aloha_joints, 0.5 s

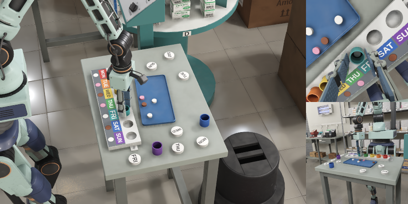R joints -10 34 -22 125 27 26 -2, 414 -62 48, -1 -1 -100, -51 -86 1, 42. Torso joints 422. Camera 226 -1313 1329, 16 69 -71, 97 -24 -1
[-0.176, 0.589, -0.380, 2.176, 0.466, 0.458, -0.039, 0.30, 0.422]

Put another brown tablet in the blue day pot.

[-0.242, 0.588, -0.416, 2.047, 0.405, 0.587, 0.031, 0.17, 0.422]
